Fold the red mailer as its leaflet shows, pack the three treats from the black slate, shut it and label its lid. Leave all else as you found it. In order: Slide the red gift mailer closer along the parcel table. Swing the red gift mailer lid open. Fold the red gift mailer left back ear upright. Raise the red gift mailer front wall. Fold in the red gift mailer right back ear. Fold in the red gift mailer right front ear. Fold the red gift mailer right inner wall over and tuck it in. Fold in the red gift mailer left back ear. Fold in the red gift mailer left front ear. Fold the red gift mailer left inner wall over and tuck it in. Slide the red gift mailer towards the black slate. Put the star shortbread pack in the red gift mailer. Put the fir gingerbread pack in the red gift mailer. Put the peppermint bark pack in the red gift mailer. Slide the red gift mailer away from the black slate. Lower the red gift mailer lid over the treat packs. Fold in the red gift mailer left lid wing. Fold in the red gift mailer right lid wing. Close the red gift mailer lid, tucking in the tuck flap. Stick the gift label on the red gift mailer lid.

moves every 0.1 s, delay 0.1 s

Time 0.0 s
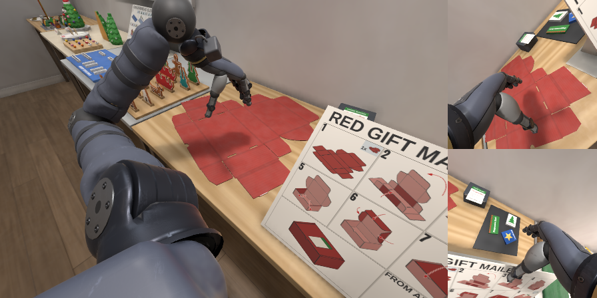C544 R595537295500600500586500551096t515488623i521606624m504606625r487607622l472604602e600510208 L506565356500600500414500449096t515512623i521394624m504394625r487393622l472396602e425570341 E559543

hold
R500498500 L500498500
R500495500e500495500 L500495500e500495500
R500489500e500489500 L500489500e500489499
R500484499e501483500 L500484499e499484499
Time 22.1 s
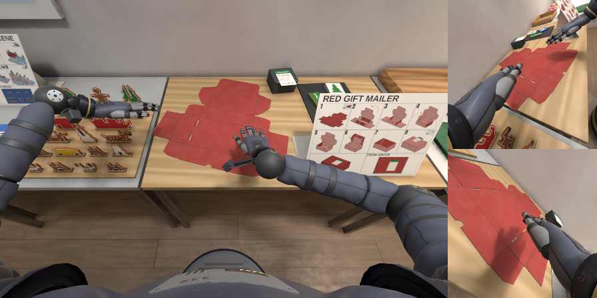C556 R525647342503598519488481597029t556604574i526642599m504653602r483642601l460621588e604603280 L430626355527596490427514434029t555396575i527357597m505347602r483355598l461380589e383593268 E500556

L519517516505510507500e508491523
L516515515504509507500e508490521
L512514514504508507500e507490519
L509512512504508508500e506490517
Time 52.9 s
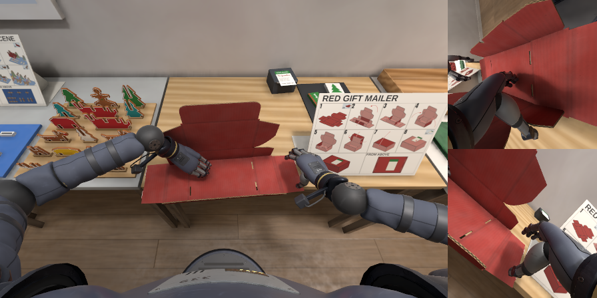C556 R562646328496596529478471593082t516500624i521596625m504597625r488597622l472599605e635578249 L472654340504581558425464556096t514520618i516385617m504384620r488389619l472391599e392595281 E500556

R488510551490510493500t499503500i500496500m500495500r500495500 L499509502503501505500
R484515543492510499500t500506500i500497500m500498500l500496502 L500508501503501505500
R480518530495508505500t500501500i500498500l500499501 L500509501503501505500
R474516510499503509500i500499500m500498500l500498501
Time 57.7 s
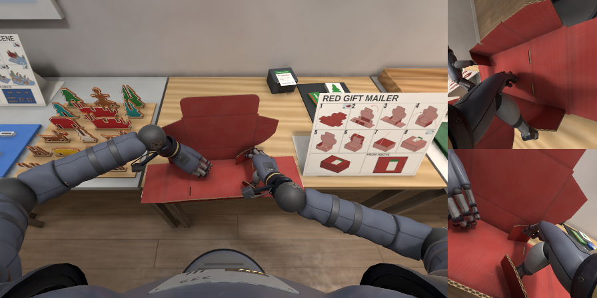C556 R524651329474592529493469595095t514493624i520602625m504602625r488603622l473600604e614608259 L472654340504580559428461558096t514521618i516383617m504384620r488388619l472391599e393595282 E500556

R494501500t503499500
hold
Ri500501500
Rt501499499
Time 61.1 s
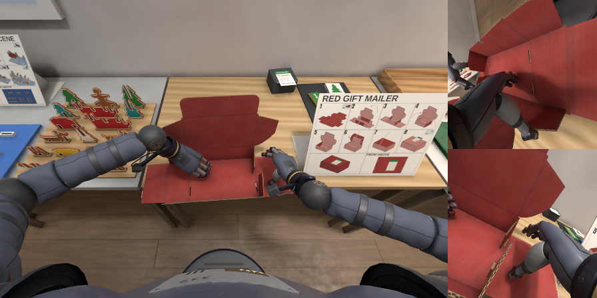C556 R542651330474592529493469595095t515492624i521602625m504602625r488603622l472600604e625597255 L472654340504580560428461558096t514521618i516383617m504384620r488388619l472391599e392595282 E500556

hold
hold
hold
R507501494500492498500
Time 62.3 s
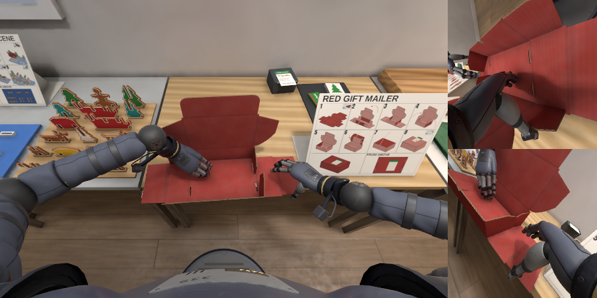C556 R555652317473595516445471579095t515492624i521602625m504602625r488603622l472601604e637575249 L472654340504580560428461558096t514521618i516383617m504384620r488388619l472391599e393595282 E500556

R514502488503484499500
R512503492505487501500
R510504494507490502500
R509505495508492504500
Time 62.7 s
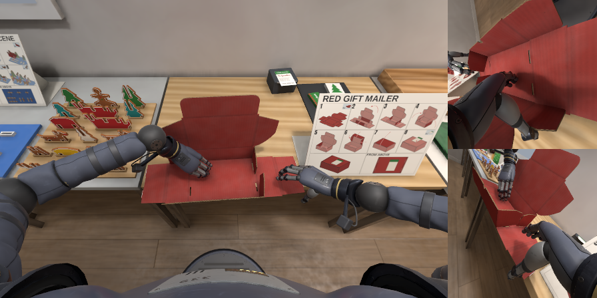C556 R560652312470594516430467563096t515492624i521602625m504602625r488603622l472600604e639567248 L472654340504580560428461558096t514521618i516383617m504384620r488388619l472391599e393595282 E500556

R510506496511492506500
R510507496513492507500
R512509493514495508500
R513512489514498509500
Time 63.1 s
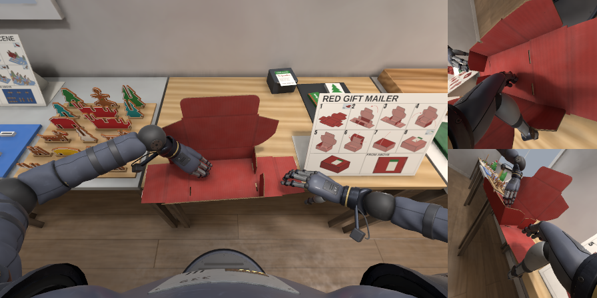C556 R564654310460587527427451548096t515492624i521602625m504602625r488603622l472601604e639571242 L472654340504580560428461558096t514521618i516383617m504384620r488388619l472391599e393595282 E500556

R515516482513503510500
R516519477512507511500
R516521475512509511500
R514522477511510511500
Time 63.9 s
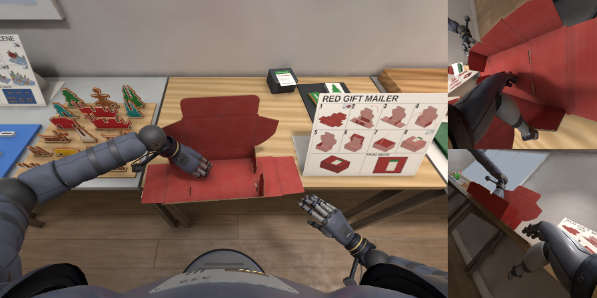C556 R574669296450557565457418538096t515492624i521602625m504602625r488603622l472601604e631591228 L472654340504580560428461558096t514521618i516383617m504384620r488388619l472391599e393595282 E500556

R493521503508514509500
R494521504508515509500
R494520505508515509500
R493519508507513508500
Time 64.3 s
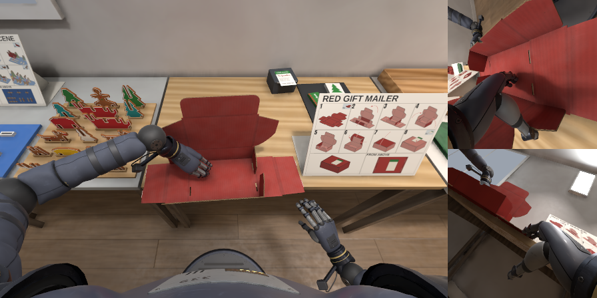C556 R572677297459541581478409534096t515492624i521602625m504602625r488603622l472601604e617608223 L472654340504580560428461558096t514521618i516383617m504384620r488388619l472391599e393595282 E500556

R493515514506511506500
R494510520505509504500
R495506526504506502500
R495504527503504501500
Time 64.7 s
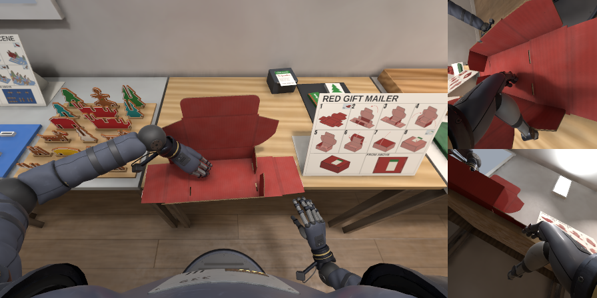C556 R570682304469530590490405528096t515492624i521602625m504602625r488603622l472601604e603620225 L472654340504580560428461558096t514521618i516383617m504384620r488388619l472391599e393595282 E500556

R497502518502502501500
hold
hold
hold
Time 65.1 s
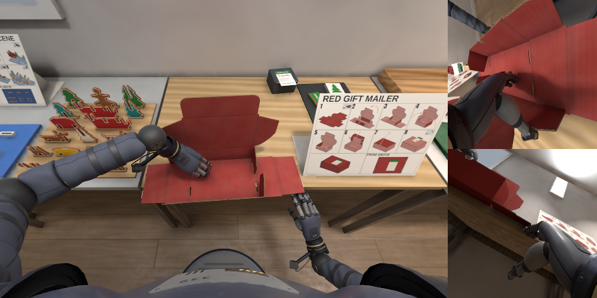C556 R569683310471527592492404526096t515492624i521602625m504602625r488603622l472601604e598624230 L472654340504580560428461558096t514521618i516383617m504384620r488388619l472391599e393595282 E500556

hold
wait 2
R500501500
hold
hold
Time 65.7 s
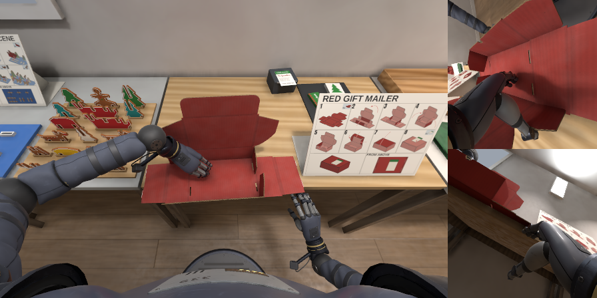C556 R569683309471527592492404526096t515492624i521602625m504602625r488603622l472601604e598624230 L472654340504580560428461558096t514521618i516383617m504384620r488388619l472391599e393595282 E500556

R500498501m500499500l500499501
R501484502t500509500i500490500m500491500r500491500l500492504
R501470503t500512500i500487500m500488500r500489500l500490504e530481487
R498462504500498500500t500511500i500489500m500488500r500489500l500491503e533476488
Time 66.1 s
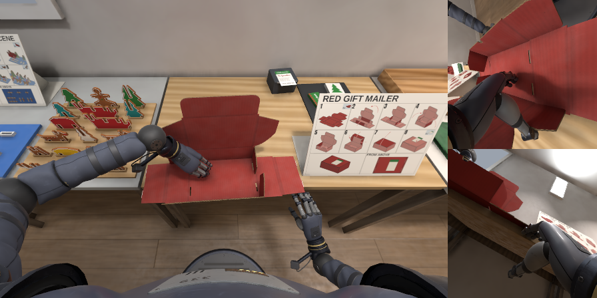C556 R569678310471527592492404526084t515497625i521595626m504596625r488597622l472596607e600622228 L472654340504580559428461558096t514521618i516383617m504384620r488388619l472391599e393595282 E500555

R495460506499496500500t500510500i500488500m500488500r500489500l500491502e530476492
R492461507498493499500t500507500i500499500m500493500e530474496
R490463506497490498500t501512500i499494500m500498500r500493500l500496500e530472501
R488465506495487497500t502528496i499486499m500494499r500495500l500496500e531469507
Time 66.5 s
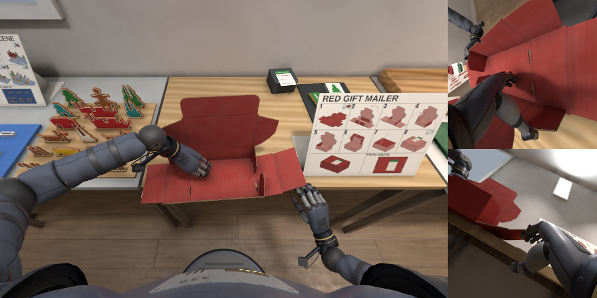C556 R566662311464530589489405527059t515509625i521584626m504583625r488585622l472585609e614611224 L472654340504580560428461558096t514521618i516383617m504384620r488388619l472391599e393595282 E500556

R487468507494484497500t504543488i499475496m500488498r500496500
R487473507493483496500t503539485i500478495m501485497l500499500
R489478507493483495500t498479503i501510501m500503501
R490482508494482495500t497465509m500509502
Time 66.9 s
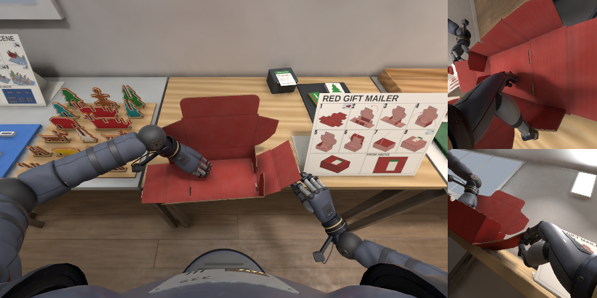C556 R560649313448540575476408532000t518551614i520561622m504570623r488580622l472582609e626598228 L472654340504580560428461558096t514521618i516383617m504384620r488388619l472391599e393595282 E500556

R491485509495482495500i501518502m500510502
R490487510495482495500i500510501m500503501
R489487510495482495500i500507500
R489488512495482495500m500499499
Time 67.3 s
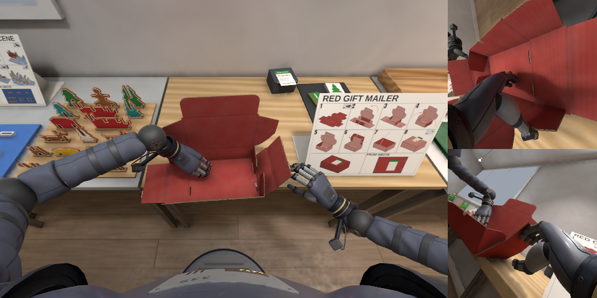C556 R555643316433549556461413531050t515515624i521580625m504581626r488580622l472582609e632588237 L472654340504580560428461558096t514521618i516383617m504384620r488388619l472391599e392595282 E500556

R488489513496483495500m500499499
R488490516496483494500i500501500
R486492517496483493500
R485492519497482493500
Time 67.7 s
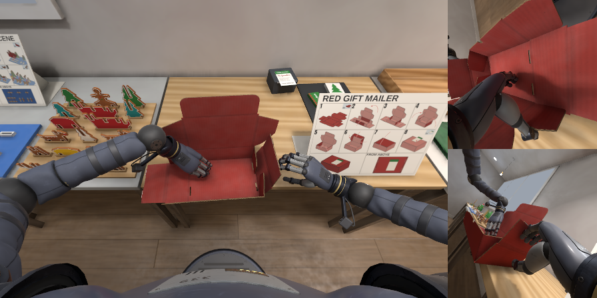C556 R550638321426558534447419524051t515514624i521582625m504579625r488580622l472582609e633584247 L472654340504580560428461557096t514521618i516383617m504384620r488388619l472391599e393595282 E500556

R484493519497482494500i500500501
R484494520498483494500
R483497520498484494500i500499500
R479501518498487494500
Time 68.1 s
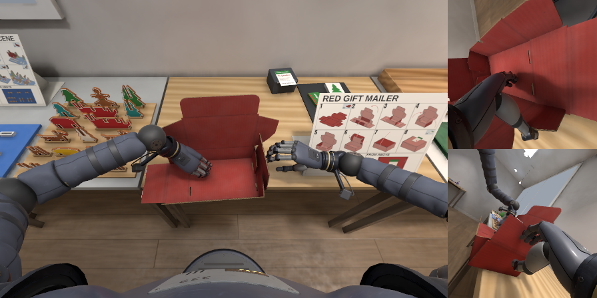C556 R543636327426566513435425510051t515514624i521581626m504579625r488580622l472582609e630585261 L472654340504580560428461557096t514521618i516383617m504384620r488388619l472391599e393595282 E500556

R475505514499490495500
R477507508500495496500
R482508505500498496500
R488508503500500495500
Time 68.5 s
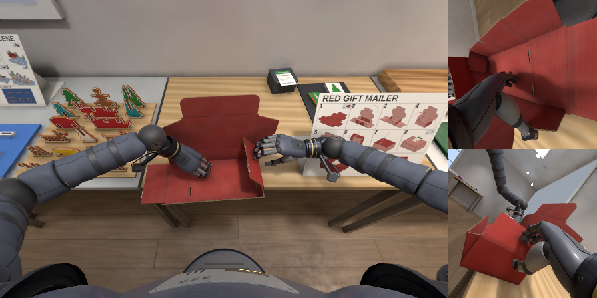C556 R534638332430571503429430503050t515514624i521578625m504579625r488580622l472582609e623587273 L472654340504580560428461558096t514521618i516383617m504384620r488388619l472391599e393595282 E500556

R492507503500501494500
R494508503499501493500 L497510500501497503500
R494509503499500493500 L497510500501495503500
R494510503500500494500 L496510499501495503500
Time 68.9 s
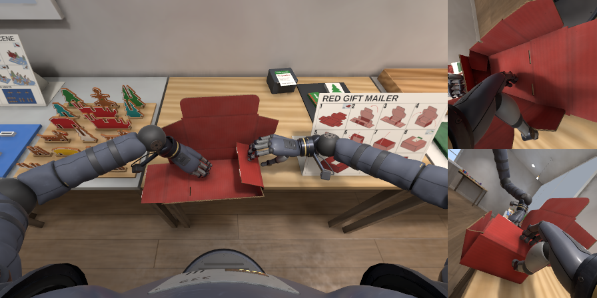C556 R531640333436577503423436503050t515514624i521580625m504579625r488580622l472582609e622587276 L472654340503580559427461556096t514521618i516383617m504384620r488388619l472391599e392595282 E500556

R495510503500501494500m500500501 L496510499502495503500
R498508503500501495500 L496510499501494503500
R502506502i500499500 L496510499501494503500
hold
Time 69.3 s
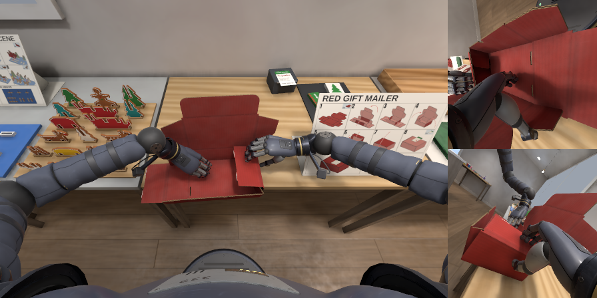C556 R530643333441581503419441503051t515514624i521580625m505580625r488580622l472582609e621586278 L472654339499580559423462551096t513521618i516383617m504384620r488388619l472391599e392595281 E500556

R501505502499501499500m499498501
hold
Ri500499500
Rm499496500
hold
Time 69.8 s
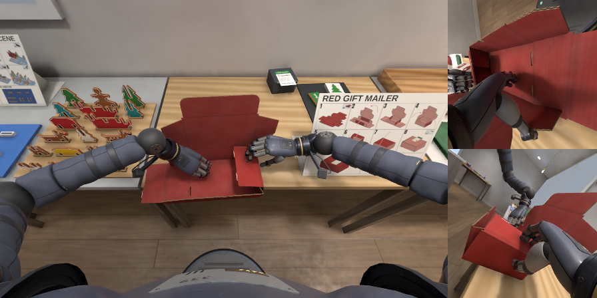C556 R531643333441581503419441503052t515514624i521580625m504582626r488580622l472582609e621586278 L471654339499580560423461550096t513521618i516383617m504384620r488388619l472391599e392595281 E500556

hold
Rm499495500
hold
Rm499495500
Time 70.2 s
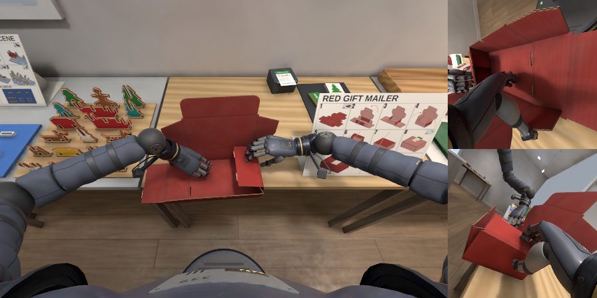C556 R531643333442581503419441503051t515514624i521580625m504581625r488580622l472582609e621586278 L471654339499580560423461550096t513521618i516383617m504384620r488388619l472391599e392595280 E500556

Rm500495500
Rm500495500
Rm500494500
L496506503500499503500i503500500
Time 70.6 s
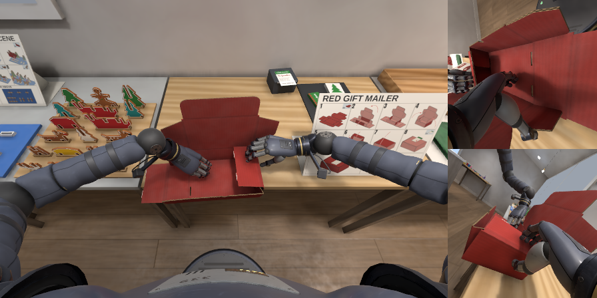C556 R531643333442581503419441503051t515514624i521579625m503581626r488580622l472582609e621586278 L471654339499580560422462550096t513521618i516383617m504384620r488388619l472391599e392595280 E500556

L495492508498501500500t502503500i503498499m500498499r500497498l500497497
L493479511496502496500t503506498i503496498m500495496r500491494l500493495
L493476507495497493500t502507496i503495497m500493495r500489492l500491493
Rm500494499 L494483500493491493500t501506496i502496497m500495496l499492493
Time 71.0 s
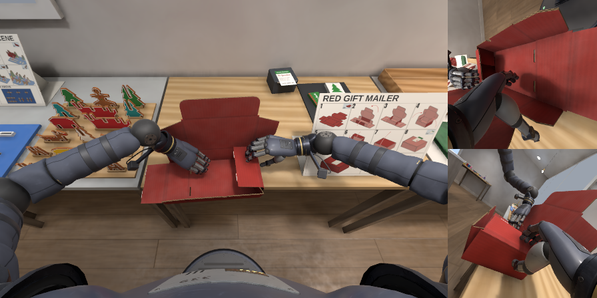C556 R531643333441581503419441503051t515514624i521579625m504580626r488580622l472582609e621585277 L470648341503583556422467553096t516525617i519380615m504381617r488382615l472386595e391593281 E500556

Rm500493499 L494488496493487494500t499504496r500496497
L495490494493485494500
L495491493493485494500l500499499
L496492494493487494500t500499501
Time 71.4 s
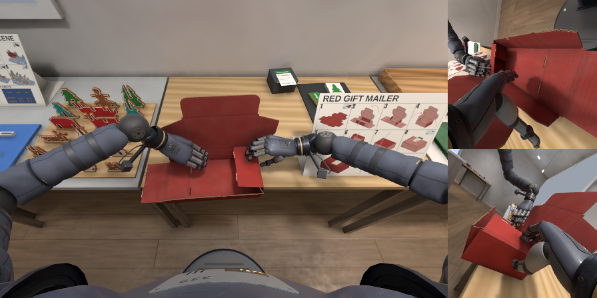C556 R531643333441581503419441503050t515514624i521579625m504580626r488580622l472582609e621586277 L467643338501588547410480539096t515530612i521377613m504377615r488377611l471381590e387591278 E500556

L498496496496492496500t500499501
L499499499
hold
Rm501493499
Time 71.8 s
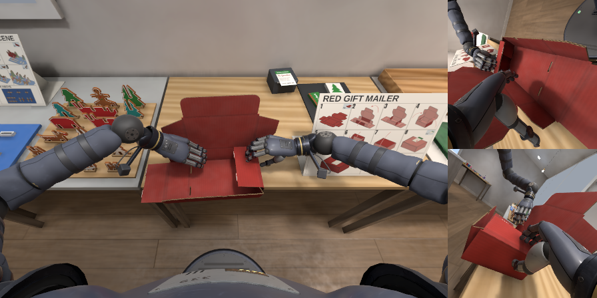C556 R531643333442581503419441503050t515514624i521579625m504580626r488580622l472582609e621586277 L466641337501590543406486531096t515529613i521377613m504377615r488376611l471380590e385590275 E500556

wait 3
L500501501
Rm500493498
hold
hold
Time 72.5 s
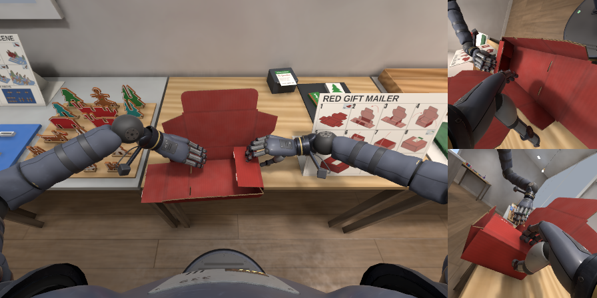C556 R531643333442581503419441503050t515514624i521579625m504580625r488580622l472582609e621585277 L466642337501590543406486531096t515529613i521377613m504377615r488376611l471380590e385590275 E500556

L508496497496493499500t500495503i500505504m500505504r500504504l501505505
L515491494492486498500t500488507i500512508m500512508r500511508l501511510
L518489494491483498500i500513508m500512508r500512508l501511509
Rm500493499 L518490494491483498500t500493504i500513507m500513506r500513507l500511508
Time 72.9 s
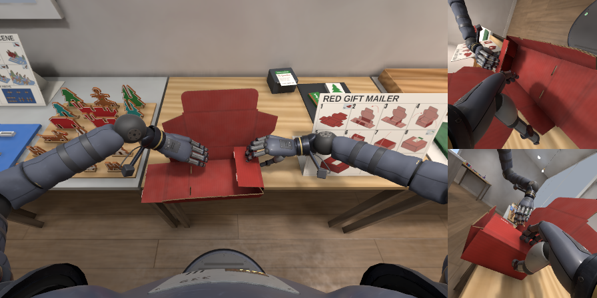C556 R531643333442581503419442503050t515514624i521579625m504580625r488580622l472582609e621586277 L469640335498593538403489522096t515524616i521382617m504382619r488381615l472386595e386591276 E500556

L518490493491483497500t500497502i500511506m500512504r500513504l500509506
Rm499492500 L517490493491483497500t500497502i500510503m500511502r500512502l500510506
L517490494492483498500t500495503i500509502m500511501r500511500l500508504
L516491494492483498500t500489503i500511500m500512500r500512500l501509504
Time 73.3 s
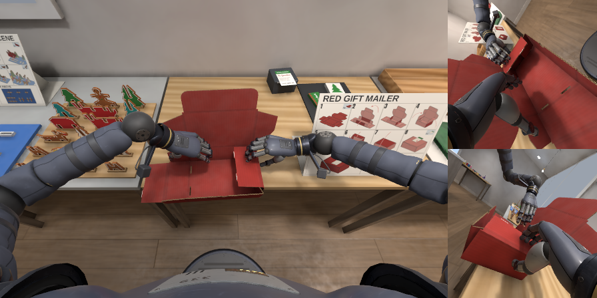C556 R531643333442581503419442503050t515514624i521579625m504580625r488580622l472582609e621586277 L476636332494597524400494498096t515516621i521398625m504398625r488398622l472399604e390593279 E500556

L516492494494482497500t500487503i500512500m500512500r500512500l501509503
L514494494495481497500t500486502i500511500m500512500r500513500l500508502
L514495493497481497500t500489501i500510500m500506500r500505500l500508501
Rm501492499 L513496493497481497500i500505500m500505500r500505500l500506500
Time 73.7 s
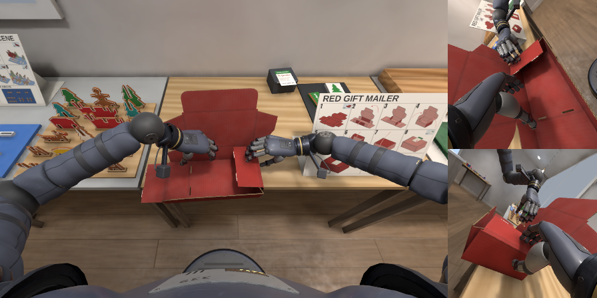C556 R531643333441581503419441503050t515514624i521579625m503580626r488580622l472582609e621586277 L483632329493599513404496472074t515502626i521413625m504414625r488414621l473411609e394597281 E500556

L513496493497481497500t500496499i500504500m500504500
L513495494498481497500t500493499
L514495494498481497500t500491499
Rm500492498 L514496494498481497500t500498500i500503500m500502500
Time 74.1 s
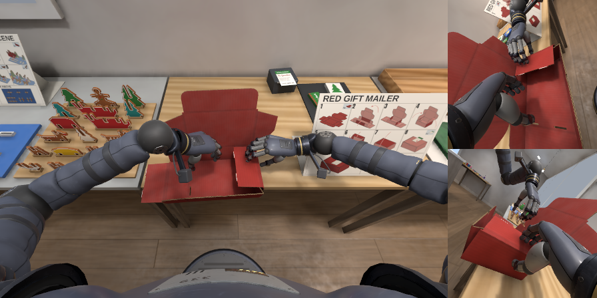C556 R531643333442581503419441503050t515514624i521579625m504580626r488580622l472582609e621586277 L489630325494600507416499446059t515493625i521419625m504419626r488419621l473417609e399602281 E500556

L515497492499482497500t501485499i500510499m500505499e517513502
L518499491501483496500t500498500i500499500m500499500
L524502489504485494500i500496500m500498500
L529505486507487492500
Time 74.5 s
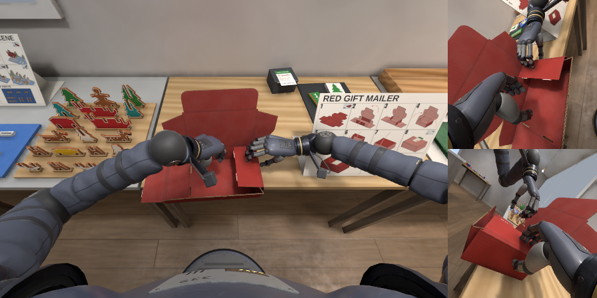C556 R531643333442581503419441503050t515514624i521579625m504579625r488580622l472582609e621585277 L495629322498600505433503426043t516482624i521425625m504422625r488419621l473417609e407608281 E500556

L531506485510487491500
L532506484512488491500
L531505484513488491500
L531504485512489492500
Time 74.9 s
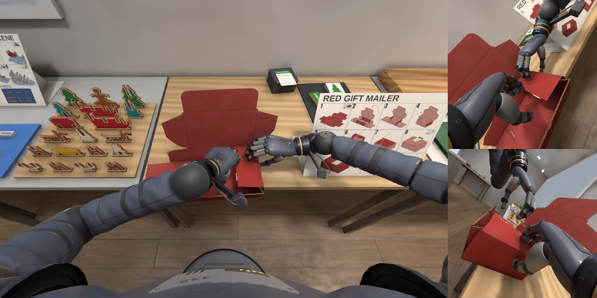C556 R531643333442581503419441503050t515514624i521579625m504579625r488580622l472582609e621585277 L508631316509598519450521416052t515487624i521419625m504420625r488419621l473417609e418619273 E500556

L534505484509493494500
L536507484506496497500e533512488
Rm500493499 L533514488505495498500e531509490
L528519494505494498500
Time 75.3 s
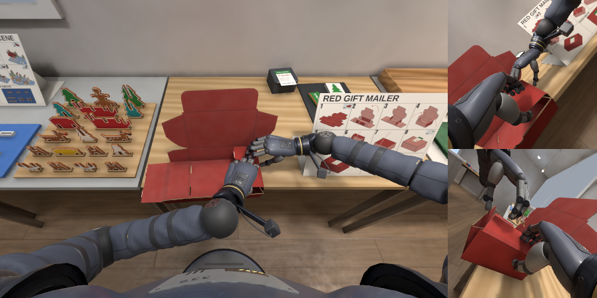C556 R531643333442581503419442503050t515514624i521579625m504579625r488580622l472582609e621585278 L523633309515593533463536415052t515487624i521419625m504420625r488419621l473417609e432627265 E500556

L518519501504494499500
L509515508503495499500
L502509513
L498504513
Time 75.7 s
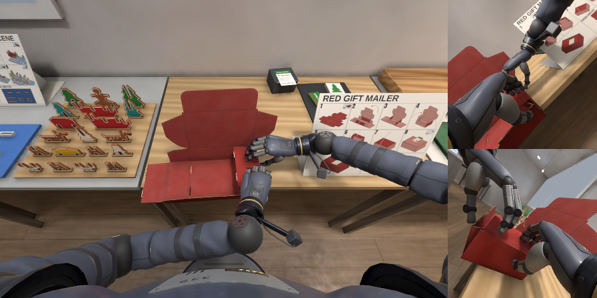C556 R531643333442581503419441503050t515514624i521579625m504579625r488580622l472582609e621586278 L531640309513591540471542414052t515487624i521419625m504420625r488419621l473417609e440630261 E500556

L498502509
Rm500496500 L499501504t499499500
Rm500497500
Rm500498500
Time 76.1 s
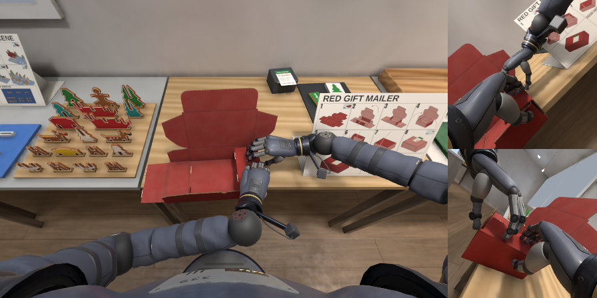C556 R531643333442581503419442503048t515514624i521579625m504576625r488580622l472582609e621586277 L531641313514591540471542414053t516488624i521419625m504420625r488419621l473417609e439629262 E500556

Lt499498500
Rm501499500
R500502499500500498500m501500500
R497504499500498492500 Lt498498500
R493506499499496485500m500500501
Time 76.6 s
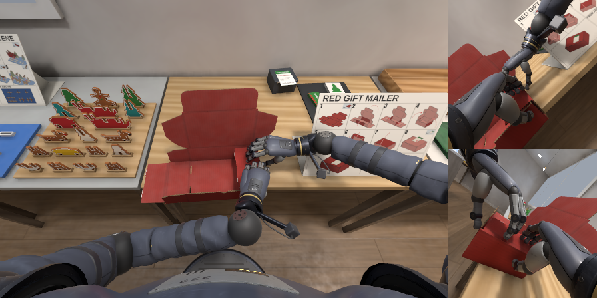C556 R531644333444583503417444503049t515514624i521579625m504578625r488580622l472582609e621585278 L531641313514591540471542414053t516487624i521419625m504420625r488419621l473417609e439629262 E500556

R490506500499496482500m500499500 Lt498498500
R491507500500497481500m500499500
R493508500500498481500
R494509500500499481500m500500501
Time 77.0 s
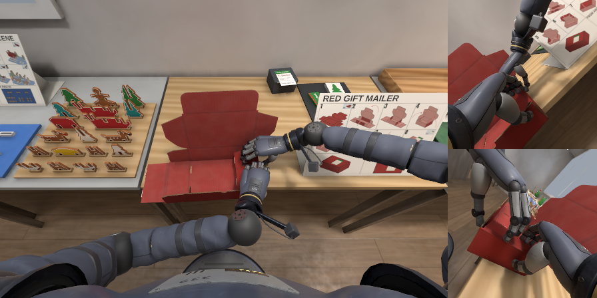C556 R528647333467594500406467498050t515514624i521579625m504578625r488580622l472582609e619577286 L531641313514591540472542414052t515487625i521419625m504420625r488419621l473417609e439629262 E500556

R496511500500500481500 Lt499498499
R497514500500500483500
R500518500500500490500m500499499
R501520500 Lt499498500
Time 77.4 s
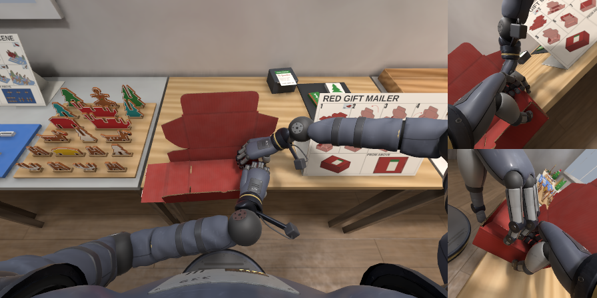C556 R527652333491600500400491498050t515514624i521579625m504579626r488580622l472582609e613568296 L531641313514591540472542414052t515486624i521419625m504420625r488419621l473417609e440629262 E500556

R502514500
hold
Rm499500500
hold
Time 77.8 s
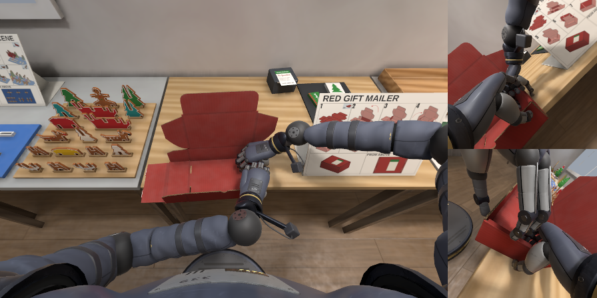C556 R528656333492600500400492498050t515514624i521579625m504579625r488580622l472582609e610570297 L531641313514591540471542414051t515486624i521419625m504420625r488419621l473417609e439629262 E500556

Rt500504500i500496500m500501501r500496500l500496500
R501501500500500499500t500505500i500499500r500495500 L500503500t499499500
R502501500t500505500r500495500l500496500 L499506499t499500501
R503501500500499498500t500504500i500501500r500500499l500495500 L499507499500501500500
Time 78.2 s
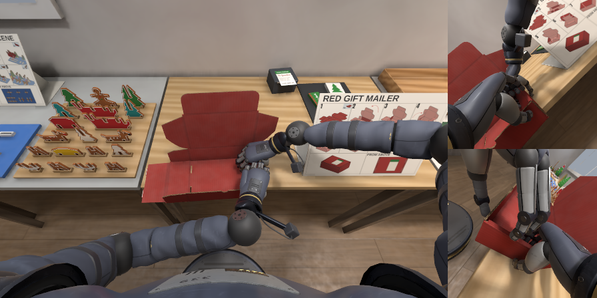C556 R528656333493600500400493498047t515517624i521578625m504580626r488577622l472578609e610570297 L531642312514591540472542414051t514485624i521419625m504420625r488419621l473417609e439629262 E500556

R503501500t500508499i500494499m500497499r500498499l500497500 L499506499
R502501500500499499500t502525494i500485498m500492498r500496499 Lt501500500
R503502500500499499500t504539486i499476495m500487497r500494499e498495503
R502501500500499498500t504539483i499477494m500489497r500494499e498495503 L500502500t501501499i500501500
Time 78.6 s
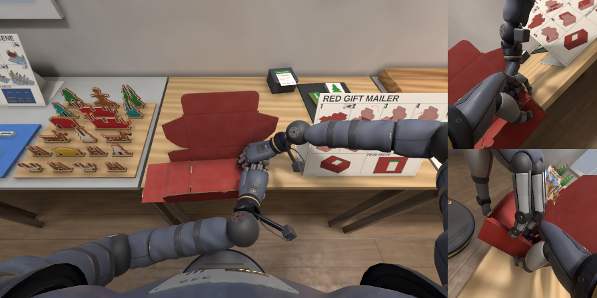C556 R530657333495600500400495497030t515528623i521572625m504575624r488574621l472575609e610569297 L530644312514590540471543414052t515486625i521419625m504420625r488419621l473417609e438629261 E500556

R501500500t505534484i499475492m500487497r500494499l500499500e499496502
R501500500500500499500i500474492m501486497l500494500e499499501 Li500502500
R502500500500500498500t506534483r500494499l500493500
R502501500t505535482i499477492m501488497r500495500l500492500 Li500502500
